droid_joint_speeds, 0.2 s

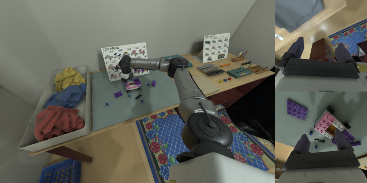R joints 83 79 -85 90 -91 88 14, 466 -564 112, -1 0 -100, -6 -100 0, 76. L joints 2 114 10 116 117 -90 28, 366 446 307, 0 0 -100, 0 -100 0, 94. Torso joints 230. Head -69 47. Camera 189 -74 599, 25 -63 -73, -93 -36 0

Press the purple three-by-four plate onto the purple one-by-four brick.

[0.06, -0.54, -0.15, -0.16, -0.01, -0.08, 2.03, 0.20, 0.00, 0.00, 0.00, 0.00, -0.01, 0.00, 0.00, 0.00, 0.003, 0.00, 0.00]
